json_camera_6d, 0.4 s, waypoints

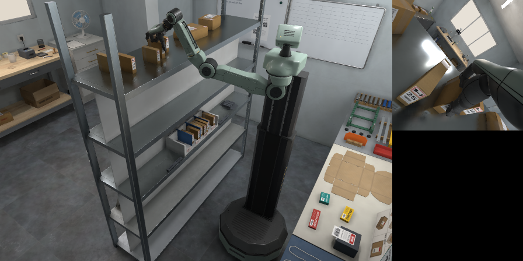R -238 -527 1757, -2 59 81, -86 -41 28, 69, tips 17 7 152, 27 50 77, 5 140 148, -13 45 71. Base. Camera 1440, 1 -81 -58
{"arm": {"position": [-0.238, -0.527, 1.757], "rotation": [-0.502, 0.695, -0.516, -0.865, -0.414, 0.284], "gripper": 0.069, "thumb": [0.017, 0.007, 0.152], "index": [0.027, 0.050, 0.077], "middle": [0.005, 0.140, 0.148], "ring": [-0.013, 0.045, 0.071]}, "base": [0.000, 0.000, 0.000]}

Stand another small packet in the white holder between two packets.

{"arm": {"position": [-0.238, -0.541, 1.745], "rotation": [-0.502, 0.694, -0.516, -0.865, -0.414, 0.284], "gripper": 0.054, "thumb": [0.017, 0.017, 0.153], "index": [0.027, 0.050, 0.078], "middle": [0.005, 0.129, 0.151], "ring": [-0.013, 0.045, 0.071]}, "base": [0.000, 0.000, 0.000]}
